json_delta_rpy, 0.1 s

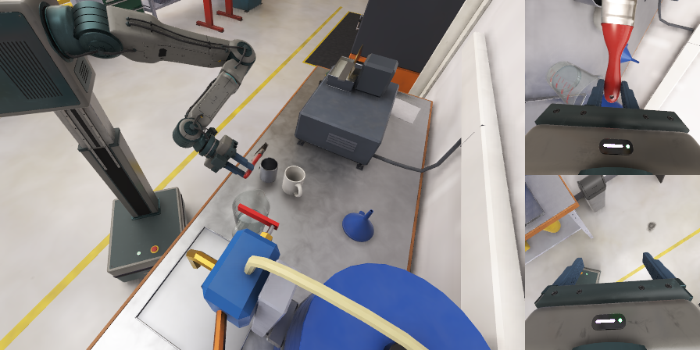R 437 -381 1399, 49 11 -87, 29 -96 4, 110. L 397 564 1130, 39 73 -56, 5 59 81, 30. Camera 853 444 1719, -57 22 -79, 29 96 6

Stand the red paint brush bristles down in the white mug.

{"right": {"position": {"x": -0.1, "y": 0.3, "z": 0.1}}, "left": {"position": {"x": 1.8, "y": 6.1, "z": 7.1}, "rotation": {"roll": 1.3, "pitch": -3.7, "yaw": 1.6}, "grip": 0.00}}
